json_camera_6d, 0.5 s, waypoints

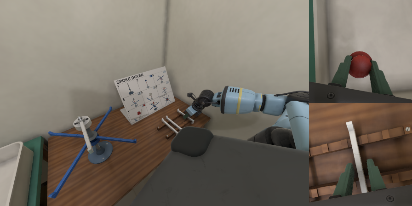R 220 89 708, -23 55 80, 78 -39 49, 26. L -598 364 121, -17 49 86, 92 -23 32, 34. Base. Head -50 38. Camera 1297, 0 -79 -61
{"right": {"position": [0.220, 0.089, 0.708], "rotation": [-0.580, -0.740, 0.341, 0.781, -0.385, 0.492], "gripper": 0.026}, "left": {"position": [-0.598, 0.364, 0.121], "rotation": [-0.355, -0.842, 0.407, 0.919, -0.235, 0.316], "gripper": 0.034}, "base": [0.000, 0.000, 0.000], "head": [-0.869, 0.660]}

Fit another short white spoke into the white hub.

{"right": {"position": [0.220, 0.089, 0.708], "rotation": [-0.580, -0.740, 0.341, 0.781, -0.385, 0.492], "gripper": 0.000}, "left": {"position": [-0.598, 0.364, 0.121], "rotation": [-0.355, -0.842, 0.407, 0.919, -0.235, 0.316], "gripper": 0.022}, "base": [0.000, 0.000, 0.000], "head": [-0.869, 0.660]}
